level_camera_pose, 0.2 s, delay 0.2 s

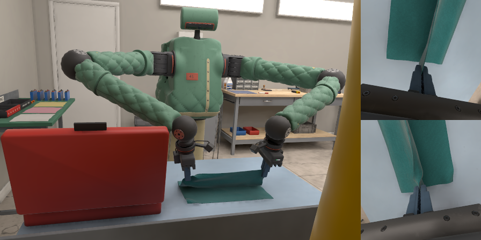R 44 431 933, 10 96 26, 15 24 -96, 2. L 347 432 991, -6 97 25, -20 -26 94, 2. Base. Camera 504, 1 22 97, 100 -4 0
R511608483510596526515524404002 L587608498494597525480474594002 B500500500

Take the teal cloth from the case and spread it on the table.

R512614476508595531512530405000 L588614491493595532480468593000
